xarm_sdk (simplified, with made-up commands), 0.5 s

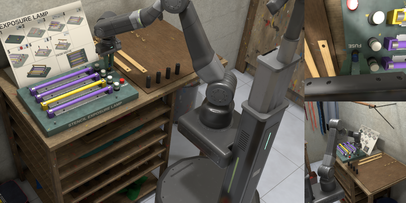R 537 249 74, 0 0 -100, -1 100 0, 15. Base. Camera -714 1057 1135, 57 -50 -65, -62 -78 5
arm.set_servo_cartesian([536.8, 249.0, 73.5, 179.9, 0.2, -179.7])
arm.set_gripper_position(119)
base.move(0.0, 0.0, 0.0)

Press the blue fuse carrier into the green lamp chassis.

arm.set_servo_cartesian([536.2, 248.4, 55.6, 179.8, 0.3, -179.7])
arm.set_gripper_position(4)
base.move(-0.1, 0.0, 0.0)
